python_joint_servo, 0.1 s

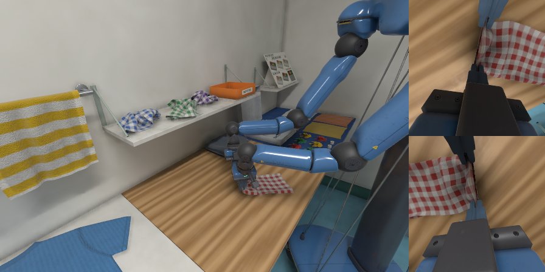R joints -5 26 66 17 -93 -92, 578 -109 831, -4 29 -96, 99 12 -1, 3. L joints -18 24 69 15 -86 -65, 564 -3 832, 3 -29 -96, -99 -12 0, 4. Torso joints 719. Base. Camera 676 706 1408, 5 -91 -41, -100 -3 -6
right.servo_j([-0.082, 0.448, 1.153, 0.298, -1.617, -1.600])
right.gripper.move(0.003)
left.servo_j([-0.312, 0.422, 1.196, 0.270, -1.496, -1.138])
left.gripper.move(0.004)
torso.move(0.719)
base.move(0.000, 0.000, 0.000)

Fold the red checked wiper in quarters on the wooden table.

right.servo_j([-0.085, 0.383, 1.317, 0.299, -1.686, -1.577])
right.gripper.move(0.005)
left.servo_j([-0.326, 0.362, 1.349, 0.257, -1.559, -1.108])
left.gripper.move(0.000)
